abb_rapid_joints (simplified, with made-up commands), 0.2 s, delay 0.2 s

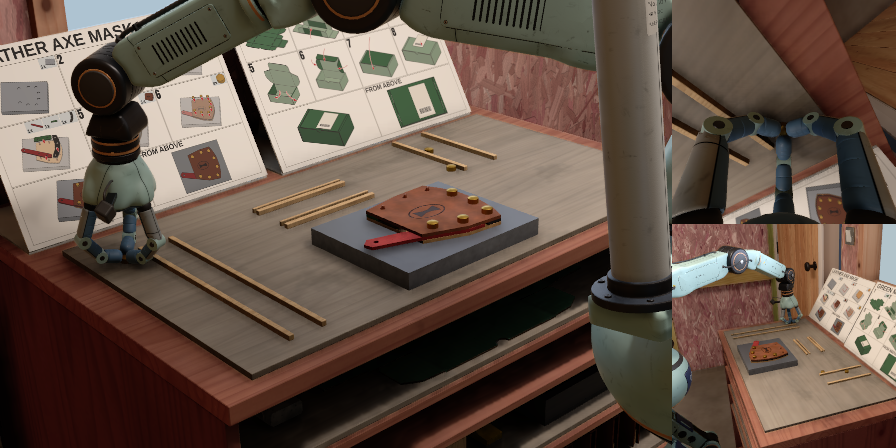R joints -32 67 43 -8 59 15, 584 367 12, 9 0 -100, 93 34 9, 9, tips 0 -13 132, 10 6 132, -12 6 132. Torso joints 260. Base. Camera -636 973 630, 72 -57 -40, -63 -77 -4
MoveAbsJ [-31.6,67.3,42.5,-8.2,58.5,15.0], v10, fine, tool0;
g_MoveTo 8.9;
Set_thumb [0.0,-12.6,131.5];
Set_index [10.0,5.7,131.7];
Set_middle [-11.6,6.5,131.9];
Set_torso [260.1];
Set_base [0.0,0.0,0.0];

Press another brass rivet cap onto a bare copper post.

MoveAbsJ [-30.9,62.4,49.6,-8.1,56.4,13.6], v150, fine, tool0;
g_MoveTo 0.0;
Set_thumb [0.0,-10.4,130.2];
Set_index [6.9,4.3,129.9];
Set_middle [-7.5,3.9,129.2];
Set_base [-0.1,0.0,0.0];
